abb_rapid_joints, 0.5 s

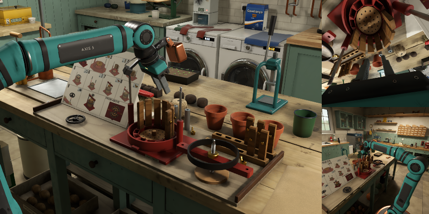R joints -8 -13 100 -1 66 4, 617 79 218, 44 5 -90, -9 100 1, 34. Camera 15 -969 660, 45 80 -39, 87 -49 0
MoveAbsJ [-8.4,-12.5,99.9,-1.0,66.2,3.7], vmax, fine, tool0;
g_MoveTo 33.8;

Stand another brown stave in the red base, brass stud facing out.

MoveAbsJ [-0.7,1.9,83.9,-7.1,82.1,31.5], vmax, fine, tool0;
